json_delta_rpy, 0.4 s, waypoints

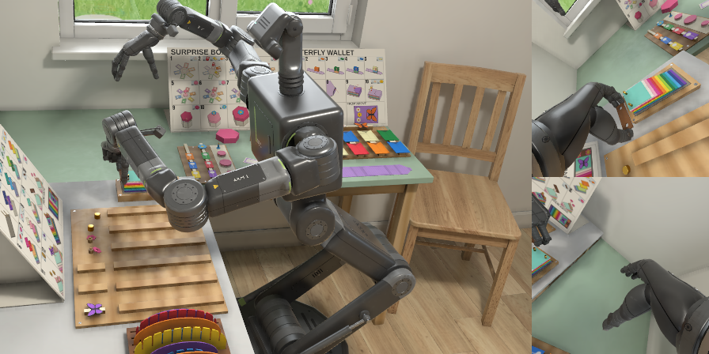R 368 -430 255, 0 0 -100, 100 0 0, 96, tips 15 -12 123, 21 106 124, 4 106 125, -13 107 122, -28 104 102. L 454 -146 89, 0 -1 -100, 8 100 -1, 53, tips 15 -12 125, 23 -80 126, 6 -80 125, -10 -42 56, -22 -42 51. Base. Camera 711 1493 1060, -33 -80 -50, -94 33 10

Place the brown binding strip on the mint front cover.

{"right": {"position": {"x": 0.0, "y": -0.1, "z": -0.3}, "rotation": {"roll": 0.0, "pitch": -0.1, "yaw": 0.0}}, "left": {"position": {"x": -19.9, "y": -47.8, "z": -8.6}, "rotation": {"roll": -0.2, "pitch": -0.1, "yaw": 0.0}, "grip": 0.40, "thumb": {"thumb_x": 0.0, "thumb_y": -12.7, "thumb_z": -1.0}, "index": {"index_x": -0.5, "index_y": 7.0, "index_z": -0.5}, "middle": {"middle_x": -0.1, "middle_y": 7.1, "middle_z": -1.2}, "ring": {"ring_x": 0.3, "ring_y": 0.2, "ring_z": 0.3}, "little": {"little_x": 0.5, "little_y": 0.4, "little_z": 0.2}}, "base": {"forward": -0.1, "left": 0.1, "turn_left": 0.0}}
